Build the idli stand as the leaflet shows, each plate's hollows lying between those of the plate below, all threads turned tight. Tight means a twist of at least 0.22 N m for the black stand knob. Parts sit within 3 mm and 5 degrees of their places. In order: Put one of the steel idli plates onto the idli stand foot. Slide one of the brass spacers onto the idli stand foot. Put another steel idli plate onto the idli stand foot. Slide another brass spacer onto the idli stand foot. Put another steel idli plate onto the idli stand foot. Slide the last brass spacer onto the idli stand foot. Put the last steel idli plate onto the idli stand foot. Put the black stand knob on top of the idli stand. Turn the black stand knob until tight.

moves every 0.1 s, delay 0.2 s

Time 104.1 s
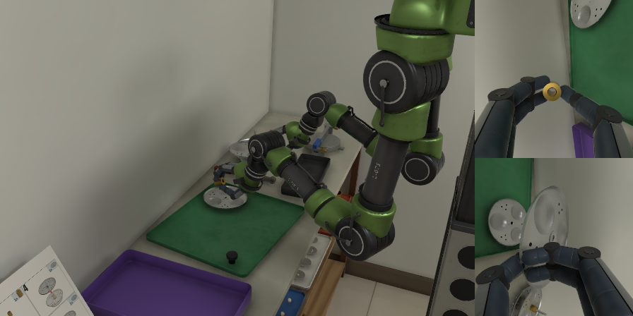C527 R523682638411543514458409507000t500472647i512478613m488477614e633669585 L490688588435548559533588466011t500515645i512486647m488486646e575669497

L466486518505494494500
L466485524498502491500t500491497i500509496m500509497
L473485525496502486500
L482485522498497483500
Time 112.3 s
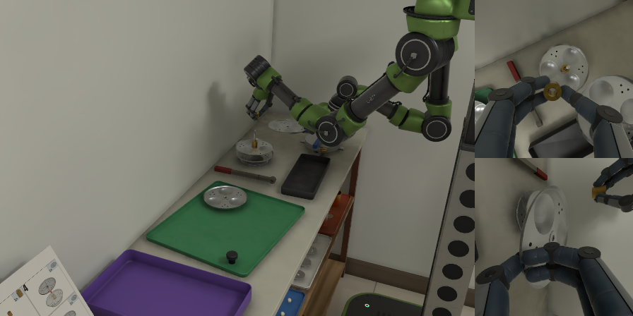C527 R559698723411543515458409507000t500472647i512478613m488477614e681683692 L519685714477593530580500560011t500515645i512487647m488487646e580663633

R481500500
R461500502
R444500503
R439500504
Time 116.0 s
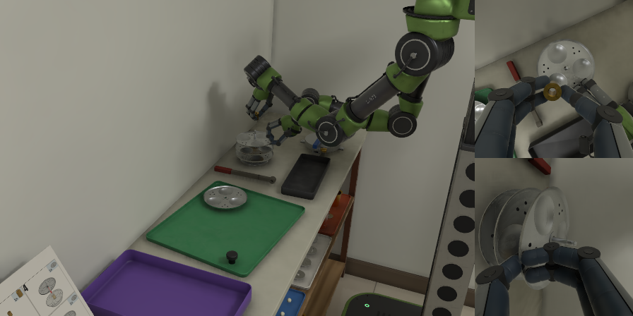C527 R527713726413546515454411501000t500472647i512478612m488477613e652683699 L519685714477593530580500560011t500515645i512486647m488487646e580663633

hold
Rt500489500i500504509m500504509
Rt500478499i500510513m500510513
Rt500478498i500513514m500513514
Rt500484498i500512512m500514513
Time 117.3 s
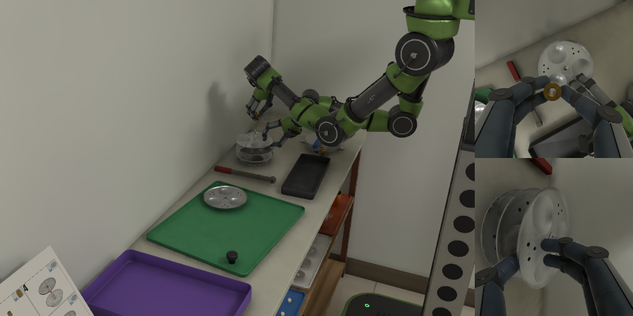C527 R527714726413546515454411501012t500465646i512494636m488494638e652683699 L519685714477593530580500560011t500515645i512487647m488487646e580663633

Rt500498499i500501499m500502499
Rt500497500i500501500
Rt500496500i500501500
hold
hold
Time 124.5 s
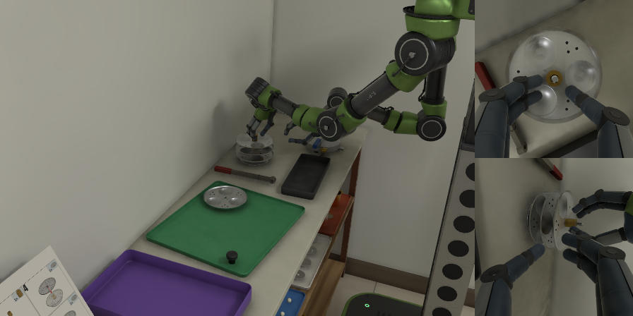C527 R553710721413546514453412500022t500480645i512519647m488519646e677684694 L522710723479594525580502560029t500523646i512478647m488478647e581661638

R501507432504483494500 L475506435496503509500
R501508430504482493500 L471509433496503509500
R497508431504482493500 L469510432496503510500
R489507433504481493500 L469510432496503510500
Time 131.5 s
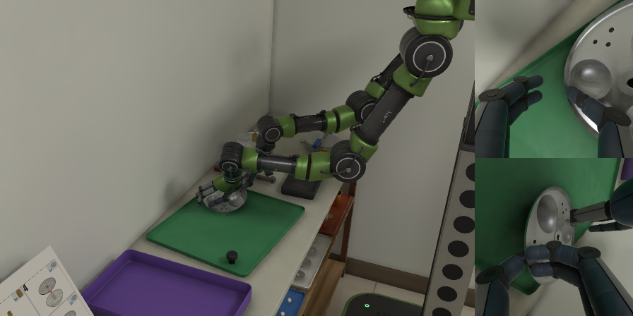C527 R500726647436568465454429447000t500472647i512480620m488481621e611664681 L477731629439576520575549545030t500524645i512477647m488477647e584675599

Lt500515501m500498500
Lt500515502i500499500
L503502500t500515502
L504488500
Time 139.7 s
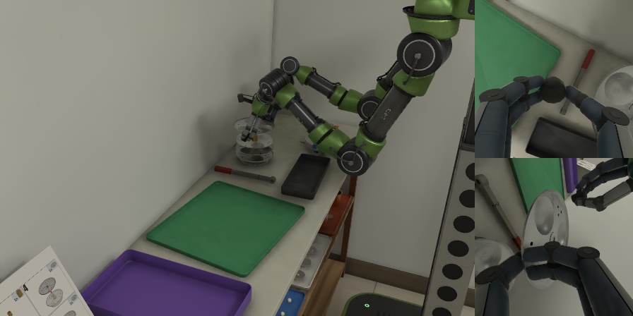C527 R524688710443542429473409467000t500471647i512478617m488478617e627674712 L510686670463593501504500600025t500521645i512479647m488480646e594677613

hold
hold
B500493500
B500481500
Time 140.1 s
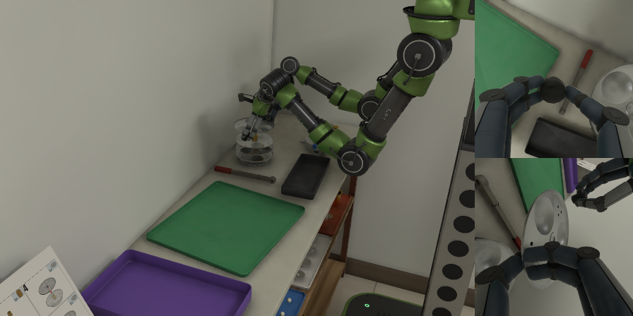C527 R524688710443542430473409467000t500471647i512478617m488478617e628674712 L510685670462593502504500600025t500521645i512479647m488480646e594677613

B500467500
B500455500
B500446499
B500441499
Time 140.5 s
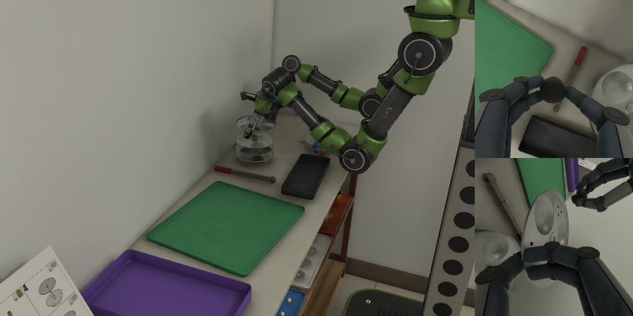C527 R528687720443543430473410467000t500471647i512478617m488478617e632674724 L515685680463593502504499600025t500521645i512479647m488480646e599677624

B501440499
B501443500
B500449500
B500457500
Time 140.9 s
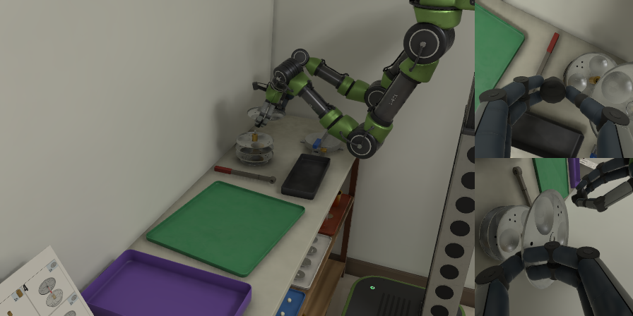C527 R537688743443542430473409468000t500471647i512478617m488478617e640674741 L524685703462593502505500600025t500521645i512479647m488480646e606677642

B500468499
B500482500
hold
hold
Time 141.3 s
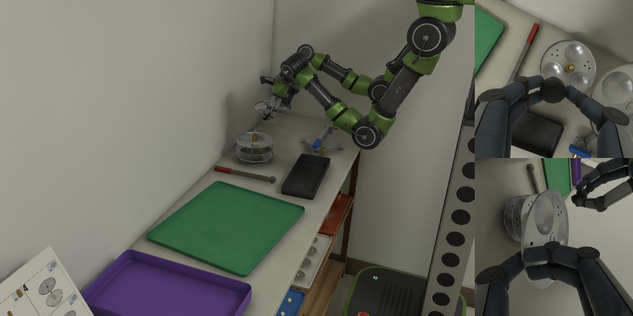C527 R544688758443542430473409468000t500471647i512478617m488478617e647674758 L530685718462593502505500600025t500521645i512479647m488480646e613677659

hold
hold
L502499503
hold
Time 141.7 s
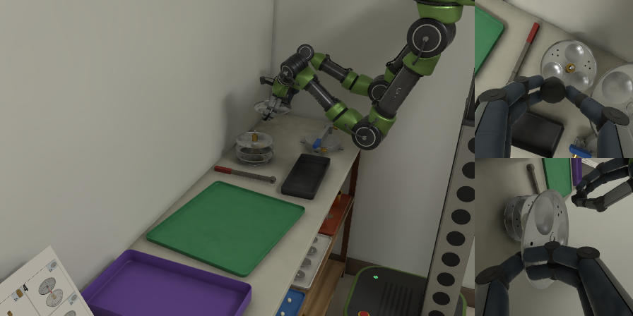C527 R543687757443543430473409467000t500471647i512478617m488478617e647674760 L530686717463593502505499600025t500521645i512479647m488480646e614678660

hold
hold
hold
R501518500
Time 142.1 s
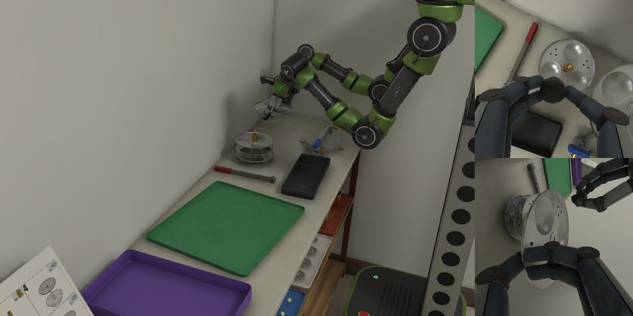C527 R544688758443542430473409468000t500471647i512478617m488478617e647674760 L530685718462593502505500600025t500521645i512479647m488480646e614677660

R501534502
R502535503
hold
hold
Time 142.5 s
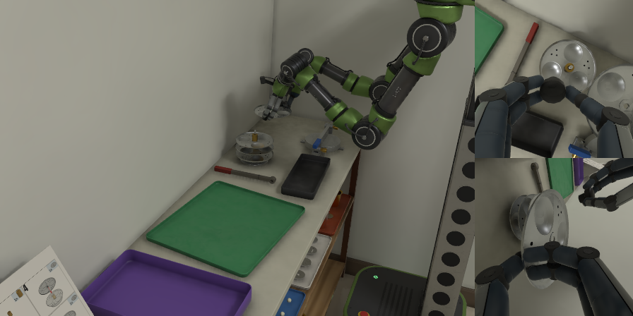C527 R544694758443542429473409467000t500471647i512478617m488478617e648674760 L530685718462593502505500600025t500521645i512479647m488480646e614677660

R501502499
Li500511497m500510497
hold
R499499497
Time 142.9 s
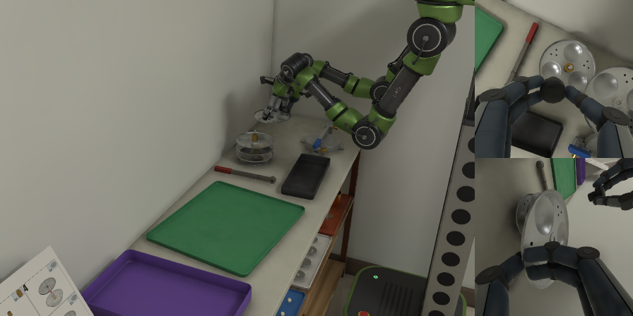C527 R544697758443542430473409467000t500471647i512478617m488478617e649675759 L530685718462593502505500600025t500521645i512479647m488480646e614677660

R489499485
R478499470500499500500
R468500457500498500500
R464500451
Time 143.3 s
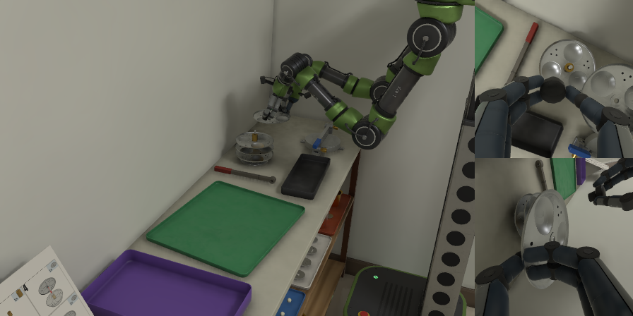C527 R541698755443542430473409467000t500471647i512478617m488478617e647674758 L530685718462593502505500600025t500521645i512479647m488480646e614677660

R463500450501498501500
R465499452501498501500
R475499465
hold
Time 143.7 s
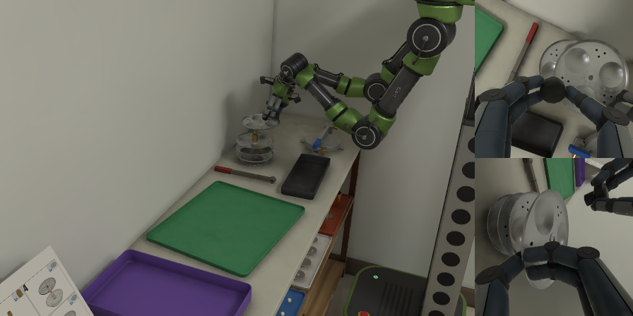C527 R530698742445542428474409467000t500471647i512478617m488478617e641671756 L530686718462593502505500600025t500521645i512479647m488480646e614677660

hold
hold
hold
hold
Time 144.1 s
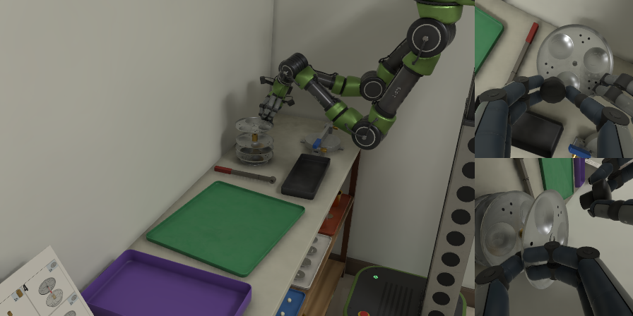C527 R524698735445543428475410466000t500471647i512478617m488478617e635668753 L530685718462593502505500600025t500521645i512479647m488480646e614677660

R502504499499497500500
R504508499499495501500
R504511500499495501500
R503510500
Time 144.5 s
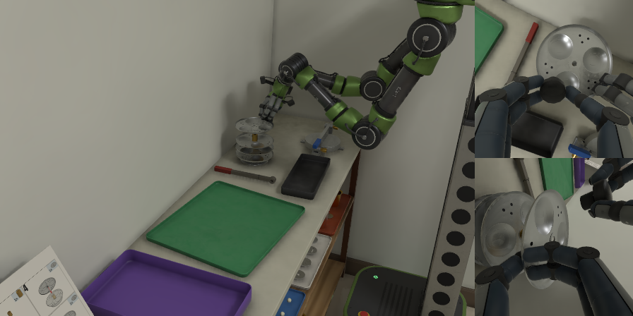C527 R525699735446542427475409466000t500471647i512478617m488478617e635668753 L530685718462593502505500600025t500521645i512479647m488480646e614677660

R502510500
R501509500
R501509500
R501508500
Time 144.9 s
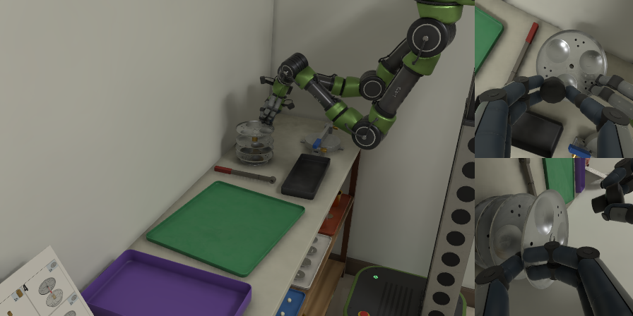C527 R525702735448541425477409465000t500471647i512478617m488478617e635668754 L530685718462593502505500600025t500521645i512479647m488480646e614677660

R501505500
hold
hold
hold
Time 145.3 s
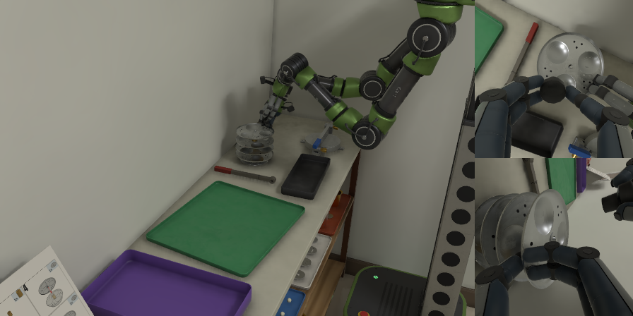C527 R525705735448541425477409465000t500471647i512478617m488478617e635668754 L530685718462593502505500600025t500521645i512479647m488480646e614677660

hold
R501498499502500499500
R501498499504500497500
R501500499505500497500
R501503499
hold
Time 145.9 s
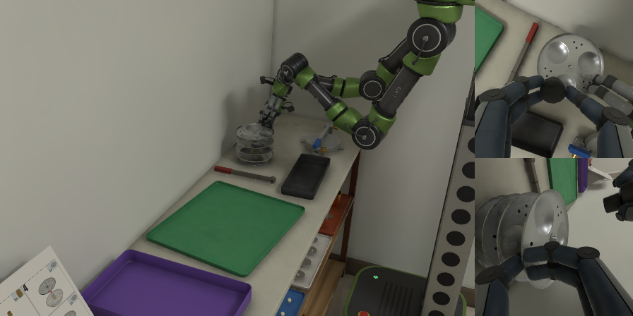C527 R525705735449543426476410464000t500471647i512478617m488478617e635668754 L530685718462593502505500600025t500521645i512479647m488480646e614677660

R501502499
hold
hold
hold
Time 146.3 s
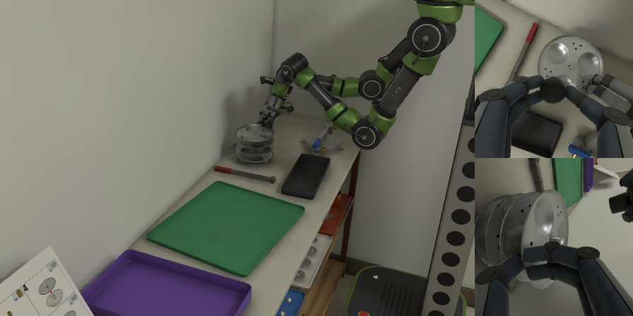C527 R525706735450547427474412461000t500471647i512478617m488478617e634667753 L530685718462593502505500600025t500521645i512479647m488480646e614677660

Rt500490500i500505509m500504509
Rt500478498i500510512m500510512
Rt500478498i500514513m500514513
Rt500484498i500513511m500514512
Rt500500499i500507508m500507508
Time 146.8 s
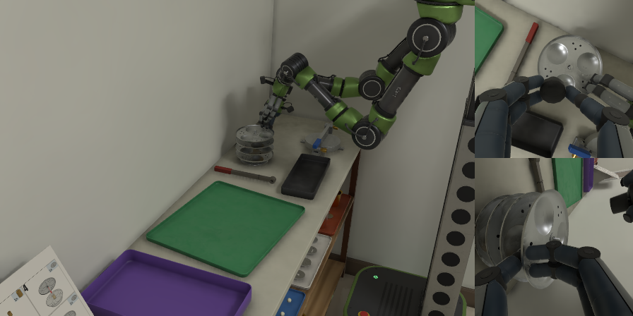C527 R525706735450547427474411461001t500463647i512482623m488481623e634667753 L530685718462593502505500600025t500521645i512479647m488480646e614677660

Rt500509500i500502505m500502505
Rt500509501i500501504m500501504
Rt500506501i500502505m500502505
Ri500503504m500503504
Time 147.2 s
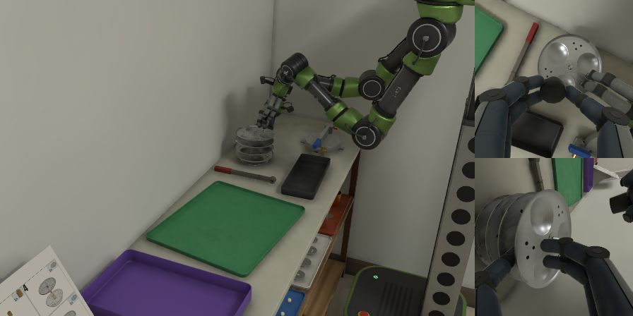C527 R525706735450547427474411461023t500453645i512493635m488493635e634667753 L530685718462593502505500600025t500521645i512479647m488480646e614677660

Ri500503502m500503502 Lt500489497i500511496m500510496
Rt500501500
Rm500502500
Ri500501500
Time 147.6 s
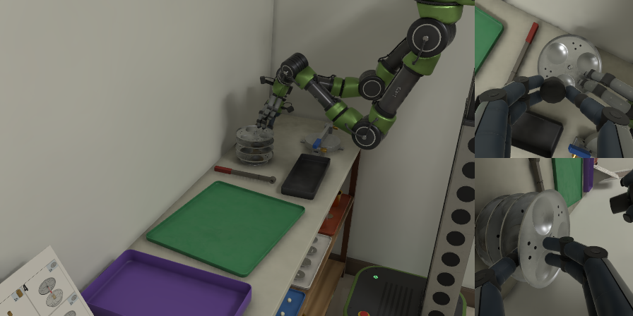C527 R525706735450546427474411461019t500459646i512496639m488495639e634667753 L530685718462593502505500600025t500521645i512479647m488480646e614677660

hold
R502499501 L500500501500500499500
R506499508 L493507506500498493500
R512499517 L485515512501496486500
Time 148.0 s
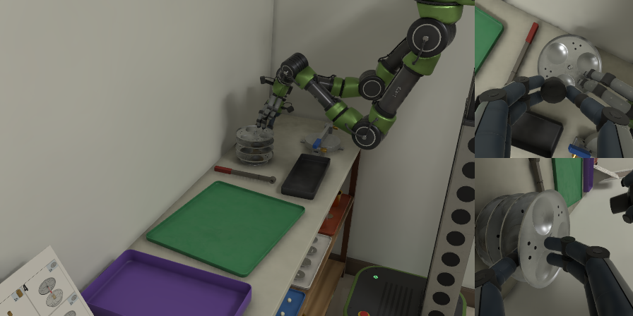C527 R525706735450546427474411461021t500460646i512497639m488497639e634667753 L530685718462593502505500600025t500522645i512479646m488481646e614677660

R517500524 L479522517501495481500
R519501527498501501500 L476525519501494478500
R521505524494505504500 L476525520501494477500
R524510519490510508500 L477524519501494478500
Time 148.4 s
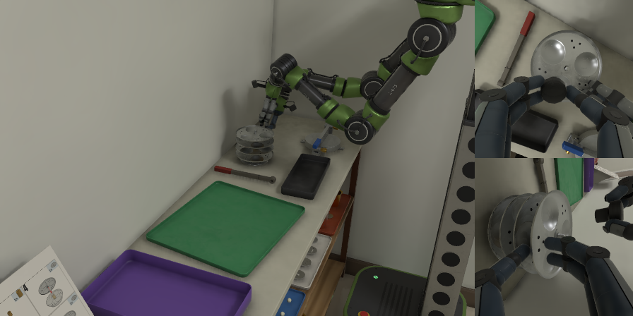C527 R529706740450546427474411461020t500460646i512497639m488497639e636669754 L526691722476597501501499600025t500522645i512479646m488481646e608674663

R526514513487514510500 L484517513501496484500
R525515510486515511500
R519510506489512508500 L498502502
hold
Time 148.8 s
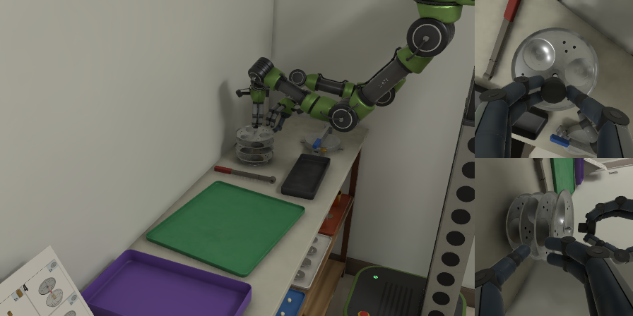C527 R535709746439535429478406473020t500460646i512497639m488497639e647675755 L519698727499600500495500600025t500522645i512479646m488481646e595666669

hold
hold
hold
hold
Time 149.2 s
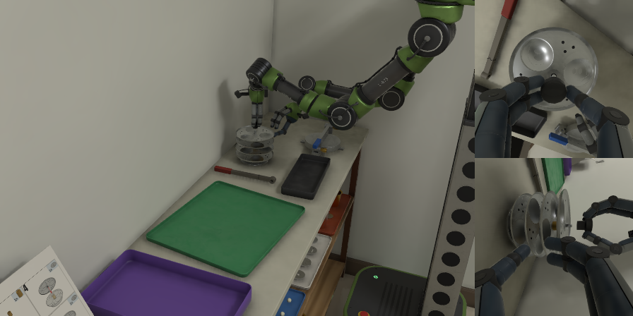C527 R539711747431526432482403482020t500460646i512497639m488497639e656678754 L519698728500600500495500600025t500522645i512479646m488481646e593664670

hold
L502499499500496500500
L501499499500479500500
L500499499500460500500
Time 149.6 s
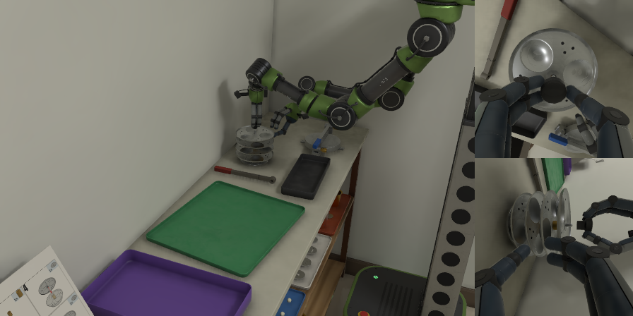C527 R539711747431526432482403482020t500460646i512497639m488497639e656679754 L519699728500600500494500600025t500522645i512479646m488481646e593664670

L500499499500445500500
L501499500500441501500
L501498501500455501500
hold
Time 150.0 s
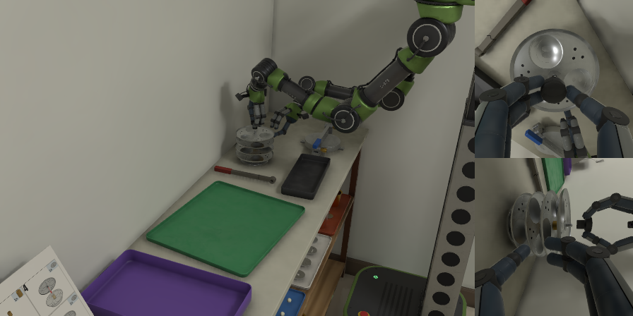C527 R539711747431526432481403482020t500460646i512497639m488497639e656679754 L519699727501600500454501589025t500522645i512479646m488481646e597667669

L500498500500489501500
hold
L500499499500499501500
Lt500487496i500510497m500508498
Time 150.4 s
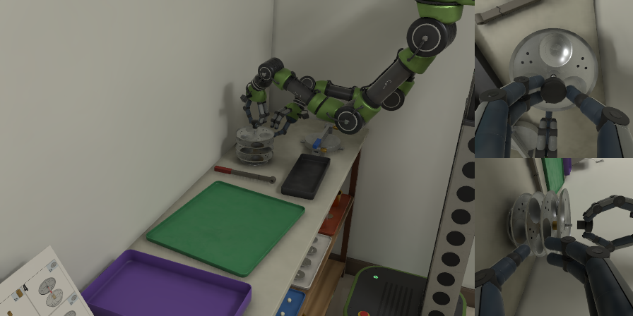C527 R539711747431526432482403482020t500460646i512497639m488497639e656679754 L519698728500600500429500571025t500522645i512479646m488481646e600668670

L502499500
L502500500
L503503501499500501500
L503506501498500502500
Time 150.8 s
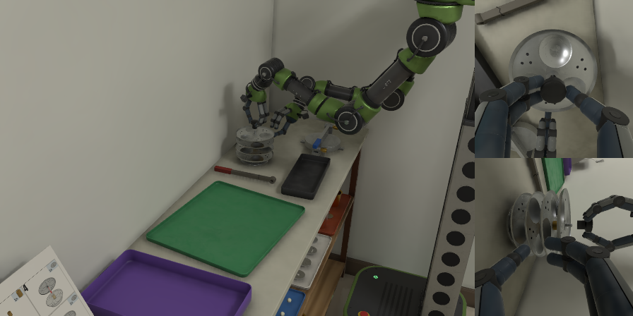C527 R539711747431526432482403482020t500460646i512497639m488497639e656679754 L518698728500600500429500570025t500522645i512479646m488480646e601669670

L503507501
L502507501499500502500
L501506500
L501506500
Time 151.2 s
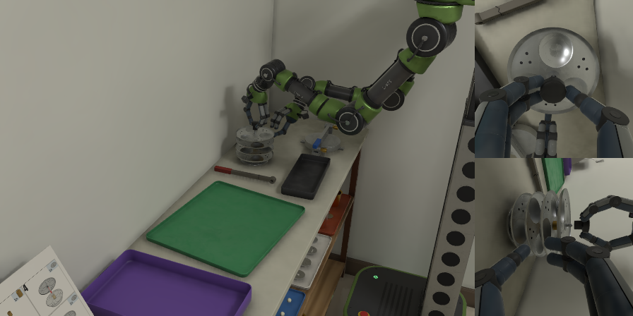C527 R539711747431526432481403482020t500460646i512497639m488497639e656679754 L519700728498600499429500571025t500522645i512479646m488480646e602669670

hold
hold
hold
L501499499
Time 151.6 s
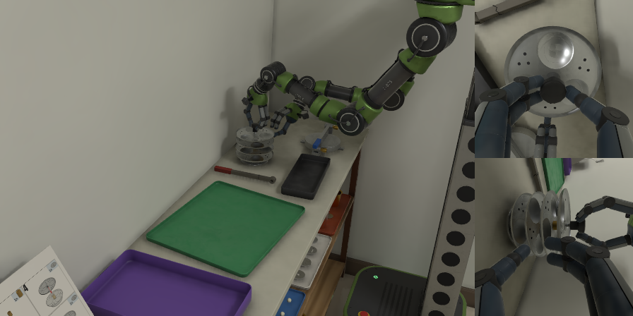C527 R539711747431526432481403482020t500460646i512497639m488497639e656679754 L519702728497600498429499571025t500522645i512479646m488480646e602670670

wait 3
L501502499
L501505500500503500500
L501506499500518500500
L501503499500536500500
L501501499500550500500
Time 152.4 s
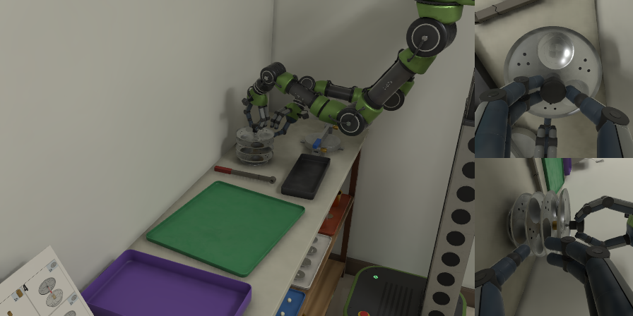C527 R539711747431526432481403482020t500460646i512497639m488497639e656679754 L519703728497600498429499571025t500522645i512479646m488480646e603670670

L501501499500557500500
L501501499500559500500
L501501499501560500500
L500501500501560500500
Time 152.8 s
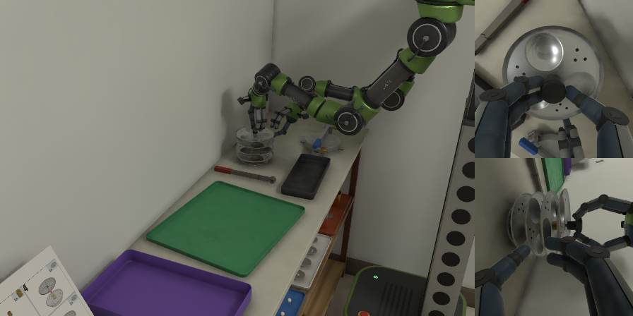C527 R539711747431526432482403482020t500460646i512497639m488497639e656678754 L519704728497600499467500594025t500522645i512479646m488480646e599668669

L500501500501561499500
L500500500501561499500
R500500500 L500500500501558499500
L500500500501542499500
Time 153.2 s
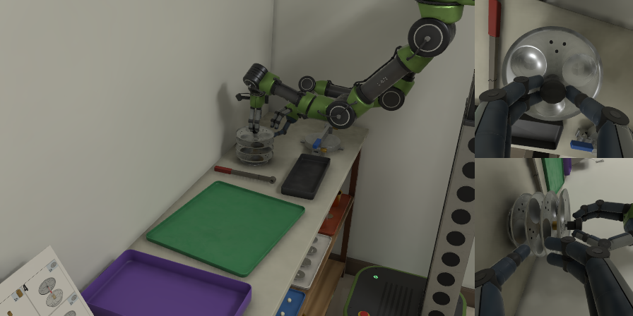C527 R539711747431526432482403482020t500460646i512497639m488497639e656678754 L519704728497600501531500595025t500521645i512479646m488480646e591662670

hold
L501500501500510500500
hold
hold
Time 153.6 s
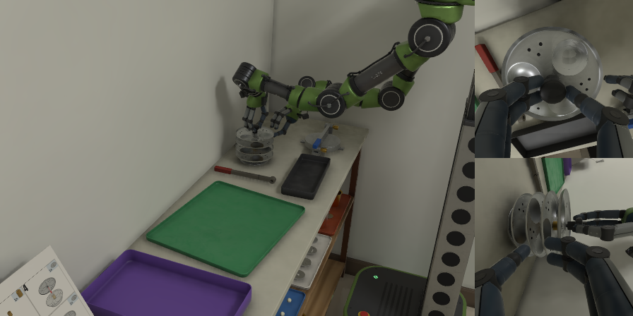C527 R539711747431526432481403482020t500460646i512497639m488497639e656678754 L519704728498600503573499568025t500522645i512479646m488480646e584655674

hold
Rt500504499i500519507m500519507 Lt500491497i500508498m500507498
Rt500512499 L501499501t500497499i500503499m500502499
Rt500512500 L501498501t500501500i500499500m500499500
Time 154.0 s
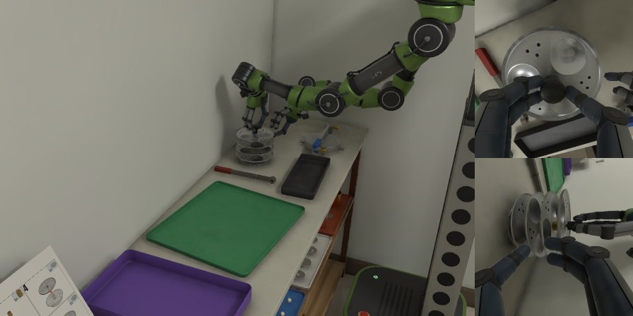C527 R539711747431526432482403482020t500460646i512497639m488497639e656678754 L519704728498600503575499566025t500521645i512479646m488480646e583654674

Rt500512500 L501495501t500502500i500498500m500498500
Rt500512500 L501487501498500499500t500503500i500497500m500497500
Rt500502499i500499500m500499500 L502480501497500498500t500504500i500497500m500497500
Rt500510496i500492497m500492497 L502481501t500503500m500497500
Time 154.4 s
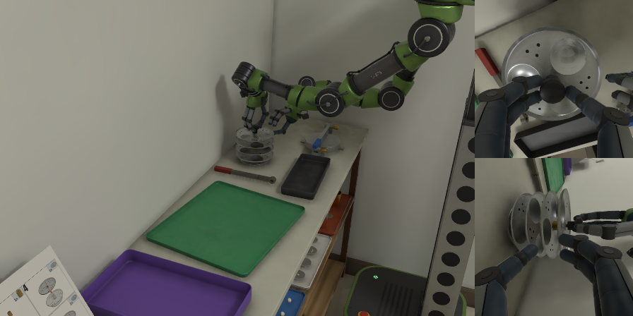C527 R539711747431526432481403482026t500472646i512515646m488515646e656678754 L519703728498600503575499566028t500523645i512477647m488478646e583654674

Rt500505500i500501500m500501500
Rt500503501 Lt500501500m500498500
Rt500500502
Rt500504498i500497499m500497499
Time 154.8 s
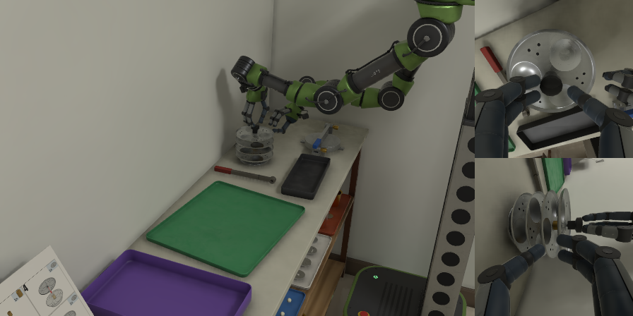C527 R539711747431526432481403482013t500482643i512512645m488512645e656679754 L519698729500600501575500566035t500527645i512474647m488475646e582652675

Rt500514494i500488496m500488496
Rt500503499i500499500m500499500
Rt500506498i500496499m500496499
Rt500493504i500508503m500508503 L501499499500488500500t500495500i500506500m500505500
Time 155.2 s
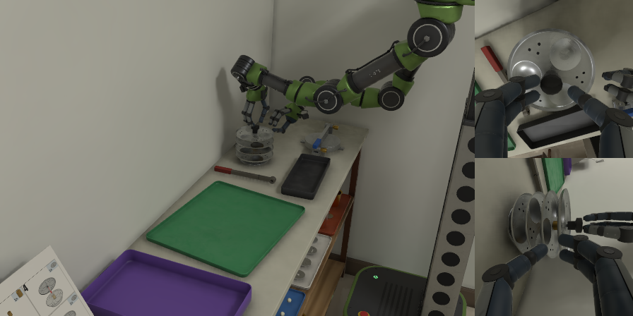C527 R539711747431526432481403482009t500486643i512512645m488512645e656679754 L519698728500600500575500566036t500527645i512474647m488474646e582652676

Ri500506502m500506502 L501499500500466500500
L501499499500445500500
L501499500500433500500t500495500i500505500m500505500
L501499500500428500500t500497499i500503499m500502499
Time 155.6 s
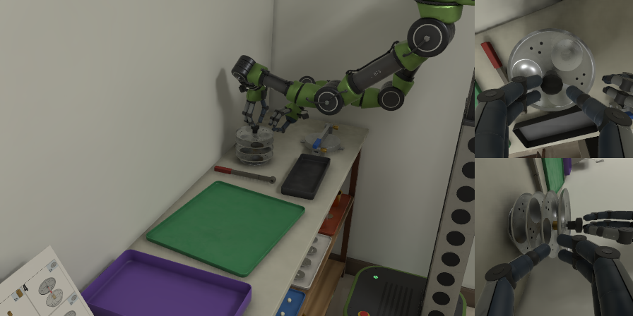C527 R539711747431526432481403482011t500485644i512514646m488514646e656679754 L519698728500600500567500574029t500524645i512478647m488477646e583654675

L501499500501426501500t500488496i500510497m500509497
L501499500501425501500t500497499i500503499m500503499
L501499500501425501500t500490496i500509497m500508498
L500501501501438501500t500502502i500499501m500498502
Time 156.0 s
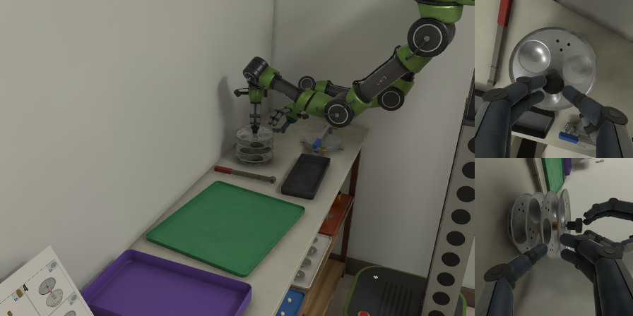C527 R539711747431526432482403482016t500483646i512516646m488516647e656679754 L519698728501600499498501600018t500518644i512483646m488482645e592663671

L500506501501460502500t500505503i500496502
L501509501500493502500t500507503i500494502
L501508500500527501500
L502507500500553500500i500496501
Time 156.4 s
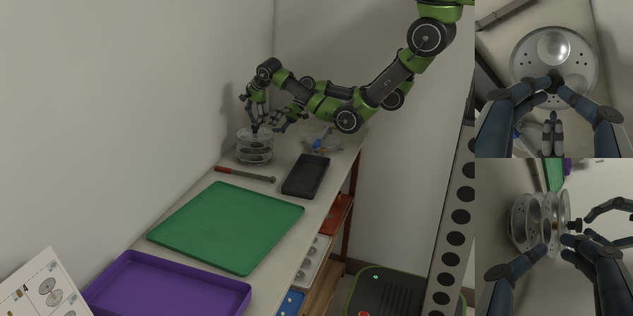C527 R539711747431526432482403482016t500483646i512516646m488516647e656678754 L519699728500600500432500573015t500516645i512485646m488484646e600668670

L501506499500567500500i500496502
L500506499501573500500i500495503
L500505500501576499500i500495504
L501505500501577499500i500494504
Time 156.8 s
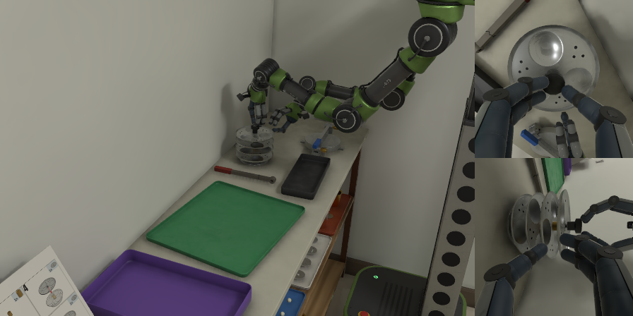C527 R539711747431526432482403482016t500483646i512516646m488516647e656678754 L519699728500600499467501594018t500519645i512485644m488483647e597666670

L502505500501577498500i500493505
L503502500502564498500
L503496500502543498500i500491505
L502494500502510498500
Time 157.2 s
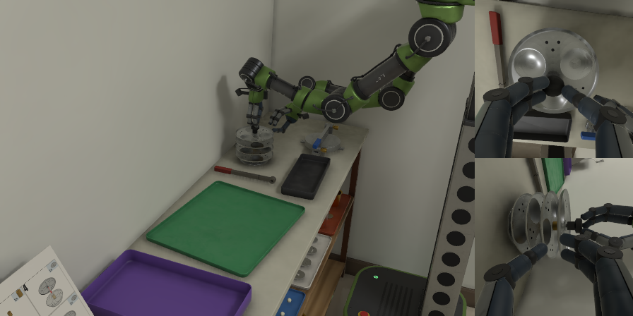C527 R539711747431526432482403482016t500483646i512516646m488516647e656678754 L519699728498600498546503589018t500519645i512486644m488483647e587658673

L501495500501475499500i500491504
L501496500501449499500i500499500
L502497499501434500500i500504498
L502497500501428500500
